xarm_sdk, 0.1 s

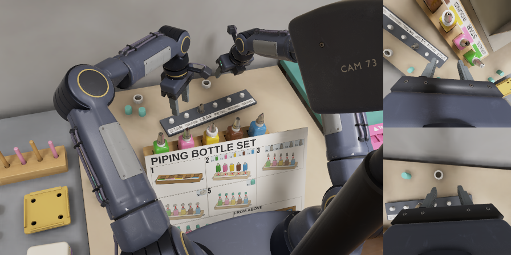R 719 -180 109, 43 8 -90, 18 -98 0, 52. L 550 29 171, -9 -10 -99, -73 68 0, 52. Base. Camera -133 235 951, 59 -21 -78, -27 -96 5
right.set_servo_cartesian([719.1, -180.0, 109.3, -179.8, -25.8, 10.4])
right.set_gripper_position(400)
left.set_servo_cartesian([549.9, 29.5, 171.4, -179.9, -7.5, -132.9])
left.set_gripper_position(405)
base.move(0.0, 0.0, 0.0)

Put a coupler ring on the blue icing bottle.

right.set_servo_cartesian([753.5, -152.1, 83.0, -180.0, -33.7, 10.5])
left.set_servo_cartesian([588.4, 74.1, 169.4, -179.9, -11.6, -109.1])
